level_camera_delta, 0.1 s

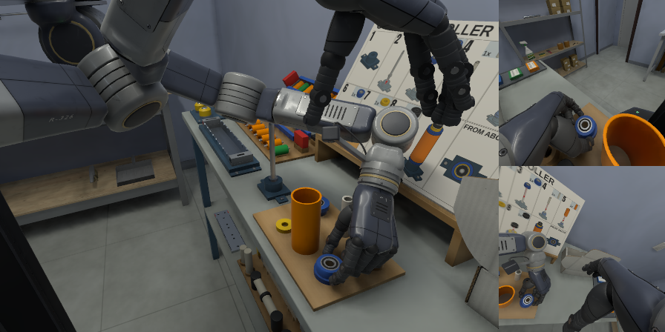R 115 105 292, 0 100 0, 100 0 -1, 96, tips 15 -12 123, 21 106 124, 4 106 125, -13 107 122, -28 104 102. L 106 382 358, -47 88 1, 4 1 100, 27, tips 15 -18 124, 15 -75 125, 6 -44 74, -10 -40 66, -22 -39 60. Base. Camera 412, -3 48 88, 100 7 0

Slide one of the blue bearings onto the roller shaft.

R500500500 L500500500500500500483t500492499i500508499m500500499r500499499l500500499 B500500500
